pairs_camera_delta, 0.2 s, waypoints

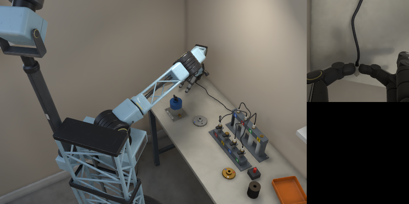R 290 -143 2233, -5 67 74, -75 46 -47, 5, tips 0 -17 157, 30 104 173, 0 11 159, -30 105 172. Base. Camera 1523, -7 -71 -70

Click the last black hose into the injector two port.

position x=-1 y=-2 z=-2 rotation rx=-0.4 ry=+0.2 rz=-0.2 grip=-5 thumb thumb_x=+0 thumb_y=+16 thumb_z=-10 index index_x=+0 index_y=+4 index_z=-2 middle middle_x=+0 middle_y=-25 middle_z=-16 ring ring_x=+0 ring_y=-5 ring_z=+2 | base forward=+0 left=+0 turn_left=+0.0
